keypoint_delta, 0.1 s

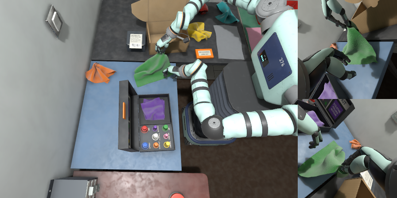R 83 738 597, 0 100 0, -94 0 -35, 0, tips 12 31 105, 18 40 105, 5 41 104. L 137 794 477, -9 99 4, 90 10 -43, 30, tips 13 -18 104, 18 -61 105, 3 -60 105. Base. Camera 870, 2 92 39, 100 -2 0

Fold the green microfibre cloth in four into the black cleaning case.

R500500500t503526488i498483492m499494497 L511511529506500502493499492t500500500i500500501m500500500 B500500500
